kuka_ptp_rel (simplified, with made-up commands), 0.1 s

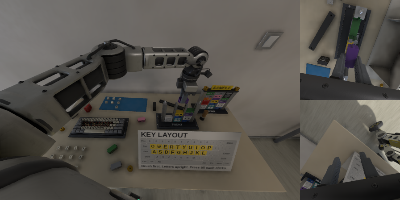R joints 110 94 -102 127 -86 97 -36, 300 -379 260, 0 0 -100, -94 35 0, 44. L joints 89 5 -94 64 -89 86 -13, 512 -10 202, 0 0 -100, -95 -30 0, 21. Torso joints 481. Base. Head 19 45. Camera 117 27 556, 67 23 -71, 33 -94 0

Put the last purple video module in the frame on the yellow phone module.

R: PTP_REL {A1 -0.01, A2 0.03, A3 -0.01, A4 -0.02, A5 -0.01, A6 -0.01, A7 -0.05}
L: PTP_REL {A1 -0.12, A2 0.08, A3 -0.07, A4 0.10, A5 -0.09, A6 -0.12, A7 0.03}
L: GRIP(0.0)
